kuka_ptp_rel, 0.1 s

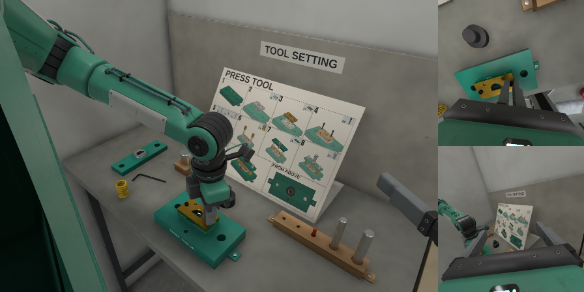R joints 6 15 -18 116 -102 50 -48, 526 -18 316, 39 92 -7, 92 -40 -5, 110. L joints 32 58 -72 119 50 -77 -133, 377 275 74, -2 -1 -100, -24 -97 1, 8. Torso joints 862. Base. Camera 150 -91 555, 47 68 -56, 82 -57 0

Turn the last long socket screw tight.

L: PTP_REL {A1 -0.77, A2 -0.19, A3 1.00, A4 -0.07, A5 0.02, A6 -0.34, A7 5.45}
L: GRIP(23.2)
